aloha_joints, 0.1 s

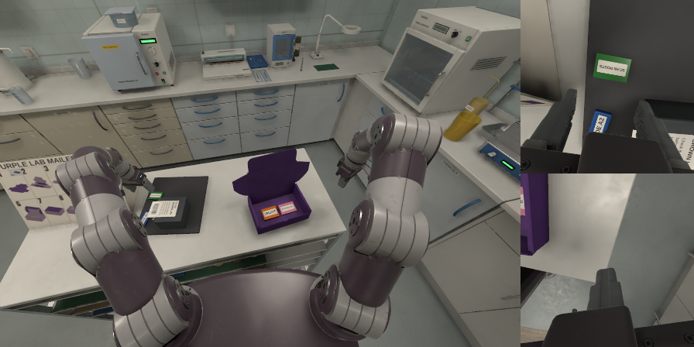R joints 24 32 19 86 0 42 -58, 465 -368 182, 1 0 -100, 56 -83 1, 0. L joints 32 57 12 60 7 45 -43, 539 469 122, 14 -1 -99, -12 -99 -1, 69. Torso joints 849. Base. Camera 19 -6 820, 63 -4 -77, -7 -100 0
[0.564, 0.989, 0.212, 1.041, 0.118, 0.783, -0.759, 0.74, 0.418, 0.555, 0.330, 1.509, 0.001, 0.735, -1.018, 0.00, 0.849, 0.000, 0.000, 0.000]

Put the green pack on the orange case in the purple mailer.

[0.555, 1.028, 0.201, 1.007, 0.115, 0.788, -0.748, 0.92, 0.418, 0.557, 0.329, 1.507, 0.001, 0.737, -1.017, 0.00, 0.849, 0.000, 0.000, 0.000]
